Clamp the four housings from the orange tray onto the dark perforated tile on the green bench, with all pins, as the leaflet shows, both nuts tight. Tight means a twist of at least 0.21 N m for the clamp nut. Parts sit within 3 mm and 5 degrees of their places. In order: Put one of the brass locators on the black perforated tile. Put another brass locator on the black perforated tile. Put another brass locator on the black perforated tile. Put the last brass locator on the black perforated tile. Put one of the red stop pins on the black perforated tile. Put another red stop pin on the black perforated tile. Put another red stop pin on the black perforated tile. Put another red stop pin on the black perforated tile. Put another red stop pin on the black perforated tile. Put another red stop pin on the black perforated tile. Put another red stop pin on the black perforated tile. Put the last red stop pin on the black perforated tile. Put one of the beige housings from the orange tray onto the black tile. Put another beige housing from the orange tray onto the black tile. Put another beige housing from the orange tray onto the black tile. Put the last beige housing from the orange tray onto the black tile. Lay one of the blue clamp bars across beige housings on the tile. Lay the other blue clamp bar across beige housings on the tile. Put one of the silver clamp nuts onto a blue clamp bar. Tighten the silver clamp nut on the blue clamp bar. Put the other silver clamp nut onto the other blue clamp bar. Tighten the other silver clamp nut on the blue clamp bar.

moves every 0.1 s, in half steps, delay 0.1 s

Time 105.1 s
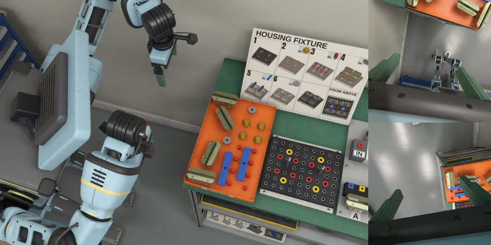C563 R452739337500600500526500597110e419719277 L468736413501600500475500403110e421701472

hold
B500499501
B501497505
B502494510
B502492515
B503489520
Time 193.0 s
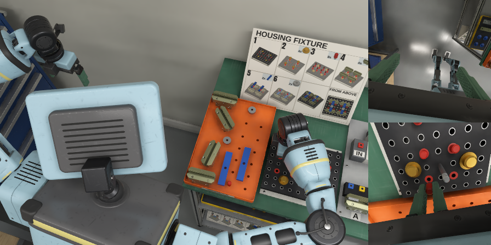C563 R561811370500600500476500403012e571756294 L390736407500600501594500467110e327701366

R498506500500502500500
hold
R500500500
hold
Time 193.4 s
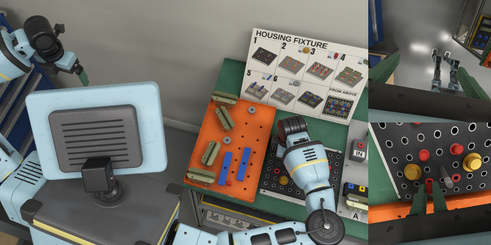C563 R561812370500600500475500403012e571756294 L390736407500600501594500467110e327701366

R500500500
R500502502500500502500
R500506502
R500508500
R500510500
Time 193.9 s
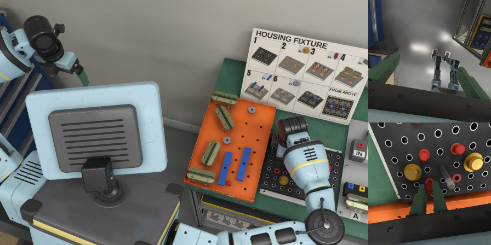C563 R561814370499600500475499403012e571756294 L390736407500600501594500467110e327701366

R500510500
R500510500
R500510500
R500510500
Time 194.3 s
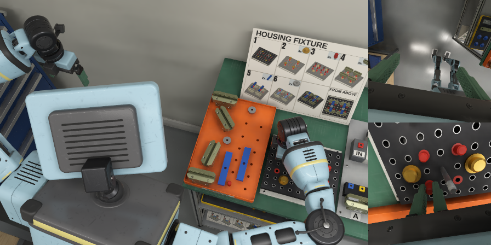C563 R561816370499600500475499403012e571757294 L390736407500600501594500467110e327701366

R500508500
R500504500
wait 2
R500502500500500500514
R500502500500500500510
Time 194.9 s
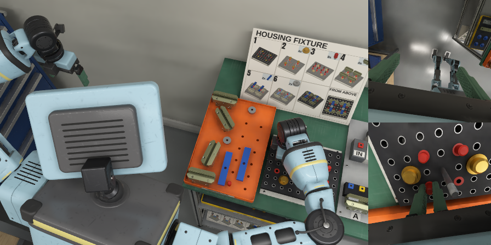C563 R561817370499600500475499403012e571757294 L390736407500600501594500467110e327701366

hold
hold
R500490500
R500472500
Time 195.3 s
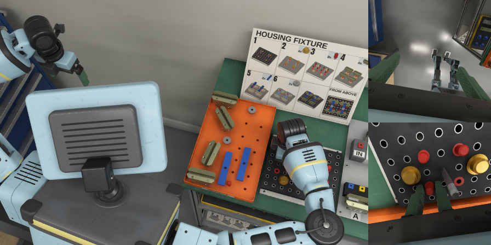C563 R561817370499600500475499403022e571757294 L390736407500600501594500467110e327701366

R498456500
R494446497
R479454489
R459474478e502486486
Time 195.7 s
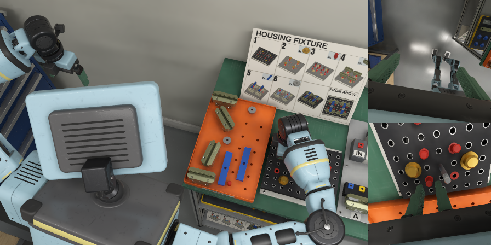C563 R560807369499600500475500403022e571755293 L390736407500600501594500467110e327701366

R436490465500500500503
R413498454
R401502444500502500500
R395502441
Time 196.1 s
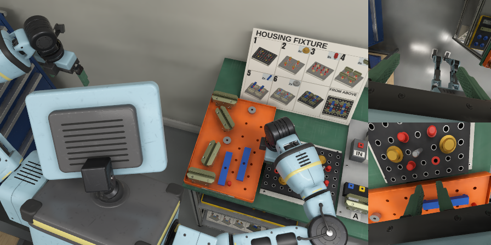C563 R544805361500600500475500403025e572754288 L390736407500600501594500467110e327701366

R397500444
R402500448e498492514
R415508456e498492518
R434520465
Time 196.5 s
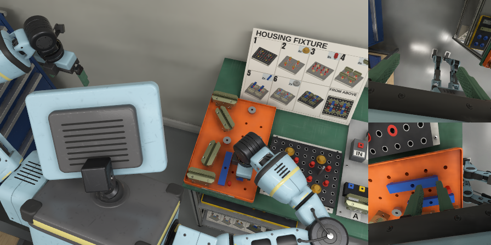C563 R522805349500600501475501403025e571753290 L390736407500600501594500467110e327701366

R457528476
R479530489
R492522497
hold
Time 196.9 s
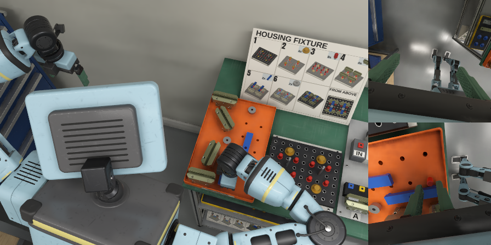C563 R514811345500600500475500403025e571755293 L390736407500600501594500467110e327701366

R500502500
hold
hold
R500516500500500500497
